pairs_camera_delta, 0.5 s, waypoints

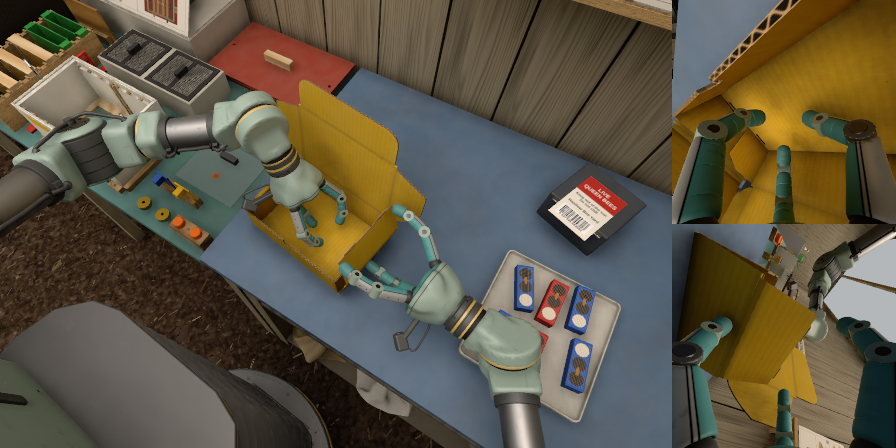R 60 41 652, -75 -56 34, -5 -47 -88, 127, tips 0 -72 147, 62 36 146, -62 36 147. L -26 5 784, 40 67 63, -65 -28 71, 49, tips 0 32 146, 28 -16 147, -29 -17 146. Base. Camera 1524, -5 -47 -88

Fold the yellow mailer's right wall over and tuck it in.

R: position x=-7 y=-5 z=+4 rotation rx=+0.2 ry=-0.3 rz=-0.1 grip=+1 thumb thumb_x=+0 thumb_y=+0 thumb_z=-1 index index_x=-1 index_y=-1 index_z=+1 middle middle_x=+0 middle_y=+0 middle_z=+0 | L: position x=+1 y=+4 z=+7 rotation rx=-0.4 ry=+0.2 rz=-0.1 grip=+10 thumb thumb_x=+0 thumb_y=+14 thumb_z=+3 index index_x=+1 index_y=+0 index_z=-1 middle middle_x=+0 middle_y=+0 middle_z=+0 | base forward=-1 left=+0 turn_left=+0.0
